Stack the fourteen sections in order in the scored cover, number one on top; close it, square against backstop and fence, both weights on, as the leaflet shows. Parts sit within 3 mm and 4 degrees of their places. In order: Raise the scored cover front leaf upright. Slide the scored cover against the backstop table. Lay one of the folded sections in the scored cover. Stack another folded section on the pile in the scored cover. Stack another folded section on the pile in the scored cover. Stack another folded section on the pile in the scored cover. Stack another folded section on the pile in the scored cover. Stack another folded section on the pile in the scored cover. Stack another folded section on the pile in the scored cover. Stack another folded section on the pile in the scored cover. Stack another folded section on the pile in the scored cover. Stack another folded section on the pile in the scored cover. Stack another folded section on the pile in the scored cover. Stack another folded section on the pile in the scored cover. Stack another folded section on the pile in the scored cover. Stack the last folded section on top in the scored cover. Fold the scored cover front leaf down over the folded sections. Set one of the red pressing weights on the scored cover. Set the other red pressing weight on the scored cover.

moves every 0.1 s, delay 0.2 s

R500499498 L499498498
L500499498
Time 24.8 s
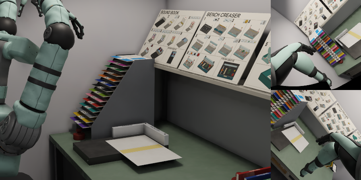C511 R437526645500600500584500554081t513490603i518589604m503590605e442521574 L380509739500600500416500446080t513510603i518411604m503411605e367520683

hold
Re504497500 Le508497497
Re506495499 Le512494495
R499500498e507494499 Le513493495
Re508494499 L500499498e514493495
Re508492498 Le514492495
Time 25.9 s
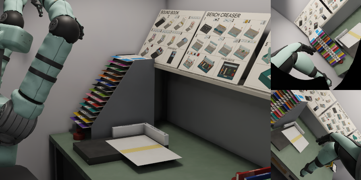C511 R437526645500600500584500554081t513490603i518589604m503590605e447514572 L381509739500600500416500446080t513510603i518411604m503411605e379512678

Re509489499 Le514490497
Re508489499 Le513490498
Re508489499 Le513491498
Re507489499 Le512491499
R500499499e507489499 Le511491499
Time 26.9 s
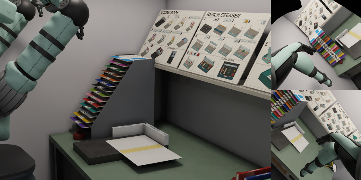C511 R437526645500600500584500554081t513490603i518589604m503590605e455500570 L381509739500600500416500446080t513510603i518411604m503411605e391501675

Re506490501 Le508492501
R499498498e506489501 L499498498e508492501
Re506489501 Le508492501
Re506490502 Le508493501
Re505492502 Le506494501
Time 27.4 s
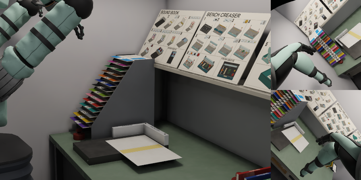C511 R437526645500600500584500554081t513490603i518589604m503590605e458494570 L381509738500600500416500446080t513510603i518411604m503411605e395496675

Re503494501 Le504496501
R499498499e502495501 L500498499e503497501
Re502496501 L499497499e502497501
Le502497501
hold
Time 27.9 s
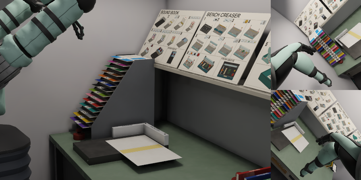C511 R437526645500600500584500554081t513490603i518589604m503590605e460490571 L381509739500600500416500446080t513510603i518411604m503411605e398493675

hold
hold
hold
hold
B501500500
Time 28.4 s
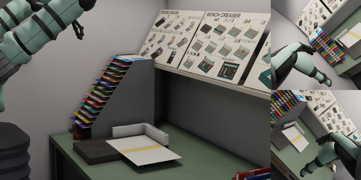C511 R437526645500600500584500554081t513490603i518589604m503590605e460490571 L381509739500600500416500446080t513510603i518411604m503411605e398493675

B509500503
B522500507
B534501511
B544501514
B550501516
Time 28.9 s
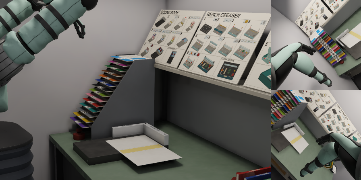C511 R441525649501600500583499555081t513490603i518589604m503590605e468490578 L383508742501600500417501445080t513510603i518411604m503411605e404493681

B551501516
B548501515
B540500512
B528500509
B513500505
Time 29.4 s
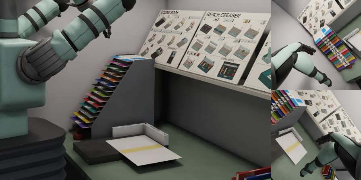C511 R463527671499600499580501560081t513490603i518589604m503590605e487490595 L400510760499600499420499440080t513510603i518411604m503411605e418493695

hold
hold
hold
hold
hold
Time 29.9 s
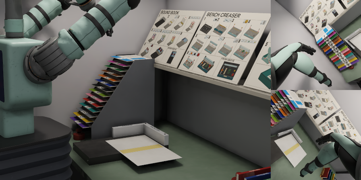C511 R462526672500600500579500561081t513490603i518589604m503590605e493489601 L398508760501600500421501439080t513510603i518411604m503411605e422492699

hold
hold
hold
hold
R498501494500505506500t500501500i500499500m500499500 L496497499504493504500t500499500i500501500m500501500
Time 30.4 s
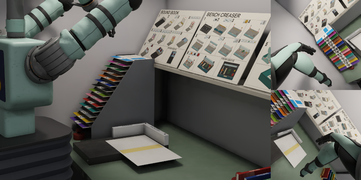C511 R465526673500600500579500561081t513490603i518589604m503590605e493490601 L401509762500600500421500439080t513510603i518411604m503411605e423493699

R503506494499511514500t500506501i500494501m500493500 L498497504508485510500t500494501i500506501m500507500
R508512495497517522500t500512501i500489501m500488500 L502500508513481519500t500488501i500511501m500512500
R511517494495521528500t500515501i500486501m500488500 L505504511517480527500t500485501i500514501m500512500
R510519493493523529500t500512500i500488500m500488500 L507507510519483533500t500488500i500512500m500512500
R507518492492523529500t500511500i500489500m500488500 L506510506518488536500t500489500i500511500m500512500
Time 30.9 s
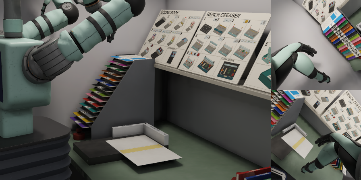C511 R465531670469595499587529539064t513501605i518577606m503579605e499498600 L398509765471595515441495420064t513499605i518423606m503422605e432515705

R505517491490523528500t500512500i500490500m500488500 L503511503516493538500t500488500i500510500m500512500
R504518491488524527500t500512500i500489500m500488500e516538498 L502511502514496539500t500488500i500511500m500512500
R503519492487524526500t500511500i500488500m500488500 L503511501512498540500t500489500i500512500m500512500e476571519
R505520493486523526500t500510500i500494500m500492500 L506513501509499541500t500490500i500512500m500512500e461569527
R506520494485522526500t500503500i500494500m500494500 L507515502506500542500t500491500i500507500m500505500e459561520
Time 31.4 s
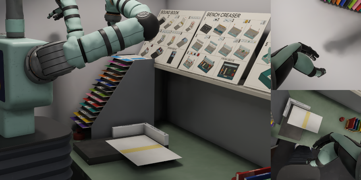C511 R468541667428569507569572496032t513517605i518562606m503562605e507513599 L400513768419550530458486410032t513483605i518438606m503438605e432549711

R505520493483522526500t500504500 L506516501504500542500t500496500i500504500m500504500
R505519492482522525500t500505498i500494498m500498499 L505515499501500542500t500500499i500503499
R505519492481521524500t500502500i500499500m500499500 L504515497499499542500t500496498i500505498m500504499
R505520492480520524500 L504515496498498542500t500498500i500501500m500501500
R504520492479519525500 L504516496497497542500i500499501
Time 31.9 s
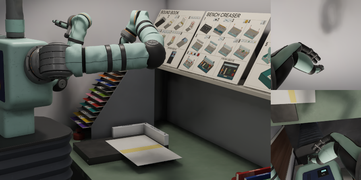C511 R471551665410533528516585450015t513526604i518552605m503554605e512536595 L404520769409473532478466409014t513475604i518449605m503448606e411582719

R504520493478518525500 L504517496496496541500i500498501
R505520494477517524500 L505517495495494541500i500499500
R505520494477517524500 L505517494495493541500
R505520493476516524500 L505517493495492541500
R505520493475515525500 L505517492495490540500e460514492
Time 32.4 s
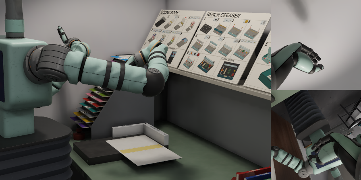C511 R475563662417506555453544424016t513525605i518554606m503554605e511562585 L409529766461414533522457413011t513473605i518449605m503448605e383603715

R506520494475515525500 L506517491495489540500e461510492
R506520494476513524500 L507516491496488540500
R506520494475513525500 L507516491497488540500
R506521495475512525500 L507517490498487539500
R506520496475511525500 L508517489500486539500
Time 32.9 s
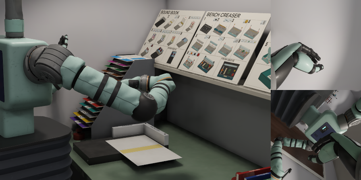C511 R479575659434502575427478436016t513525605i518554606m503554605e504579574 L416539762525412540565485426011t513473605i518448605m503448605e362609709

R507520496475511526500 L509516489502486539500
R507520496475510527500 L510517489503486539500
R507520496475509527500 L510518488505485539500
R507518496477509525500 L510517489506486536500
R505510498486506516500 L506510493504492522500
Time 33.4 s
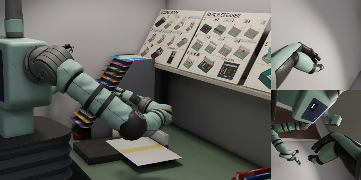C511 R484587658446511584445420475016t513525605i518554606m503554605e496588563 L423551757567448552574543448011t513473605i518448605m503448605e346610703

R501503499 L501503497502498507500
hold
hold
hold
R499498499
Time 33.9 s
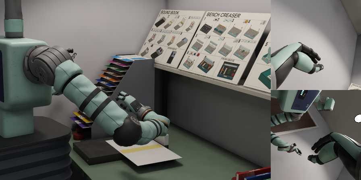C511 R485591657449514585456411488016t513525605i518554606m503554605e493590559 L425554755573459555567559455011t513473605i518448605m503448605e343610702

R499497498 L498496499500500500500
R498496498 L498496499
hold
L499498499
hold
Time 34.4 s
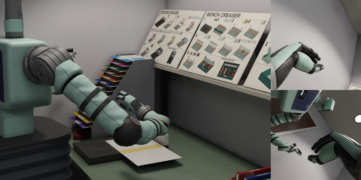C511 R485590657449514585456411488016t513525605i518554606m503554605e493590559 L425553755573459555567559455011t513473605i518448605m503448605e343609702

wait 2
Le507508486
Re498503501 Le516516472
Le520516468
Le522514468
R502504499493502508500 L502505496503497510500e511508474
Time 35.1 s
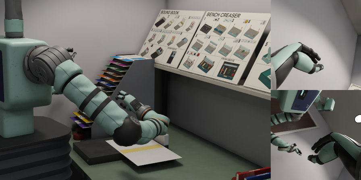C511 R485590657449514585456411488016t513525605i518554606m503554605e493591559 L425553755573459555567559454011t513473605i518448605m503448605e349615692

R506513498483505520500 L508514491507491526500
R507518497479507527500 L511518488511487535500
R507520497478508529500 L512521487514487538500
R508520497477507530500 L512522486516489538500
R509521497478507530500 L513522486518490537500
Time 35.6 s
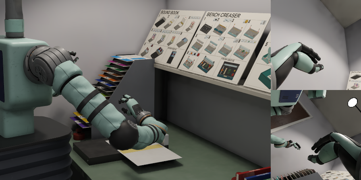C511 R488597656450520584486402514016t513525605i518554606m503554605e489592552 L429561751576483563542586472011t513473605i518448605m503448605e348617681

R510521498479508531500 L514522487520491537500
R510521498479508531500 L514523487521493536500
R509521498479508532500 L514524487522495536500
R509520498480508532500 L514524487523496536500
R509521497481508532500 L514525487523497535500
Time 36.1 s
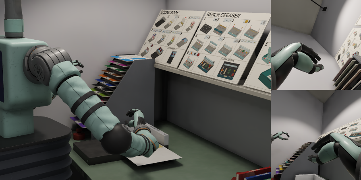C511 R494609655448524582544426550016t513525605i518554606m503554605e486591544 L437575744565508575476597510011t513473605i518448605m503448605e343616677

R509521497481509531500 L514526487524499535500
R509521497481510531500 L513527487524501535500
R508521497482510532500 L513528487524503535500e498498510
R508521497482510532500 L513528488524505535500
R509521497481511531500 L513528488523506534500
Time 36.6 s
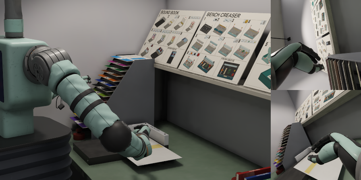C511 R499622654447521582582488556016t513525605i518554606m503554605e487587541 L444590737555512583424547544011t513473605i518448605m503448605e341615680

R508520496481512530500 L512528488523507534500
R507519496482513530500 L512528487523509534500e507496526
R508520496481514530500 L512528487522512533500e510494531
R507520495481514529500 L512528487521514533500e513492535
R506518495481515528500e512492511 L511529488521516533500e517490536
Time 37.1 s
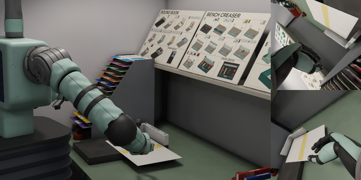C511 R504633652453519586581549533016t513525605i518554606m503554605e490583542 L451605731558510581422477558011t513473605i518448605m503448605e342614689

R506518495480516528500e513492514 L509529489520517533500e521489535
R506518494479516527500 L508529489519519532500e524488533
R505517493478517526500 L507528490518521532500e528488530
R504513494480516522500 L506526491516523532500e531488527
R504510495483514517500 L506524490514524531500
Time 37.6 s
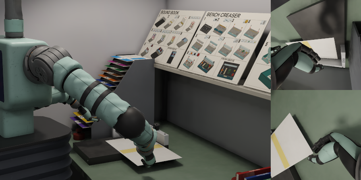C511 R508645649466529589543589487016t513525605i518554606m503554605e497579548 L458623724572520566475418552011t513473605i518448605m503448606e352609707

R501511502489509510500 L506519490511523527500
R496514512495503504500 L505514490507520522500
R495511512 L503508492504513514500
R497504505 L501502497501505506500
hold
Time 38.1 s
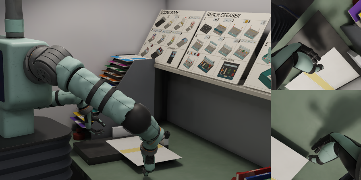C511 R509654650475544586511590458016t513525605i518554606m503554605e500581559 L462637717578548540542412523011t513473605i518448605m503448606e370602719

hold
L499499499
hold
R500499501 L500500500
R500499501 L500500500
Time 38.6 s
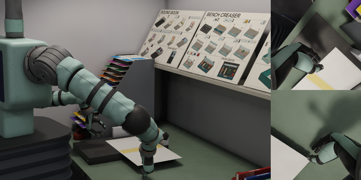C511 R509655651475544586512590457016t513525605i518554606m503554605e500581560 L462637717577550538545414522011t513473605i518448605m503448606e371602719

R500499500
hold
hold
R495501513
R492503526t500503500i500497500m500497500
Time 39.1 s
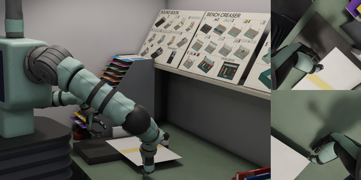C511 R509655651475544586512590457016t513525605i518554606m503554605e500581560 L463638717577551538545414522011t513473605i518448605m503448606e371602719

R493501524t500505499i500496499m500498499
R495499516t500503500m500498500
R497498507501501500500t500505500i500494500m500495500
R498498501502500500500i500496500
R499499499503500500500t500505500i500495500m500495500
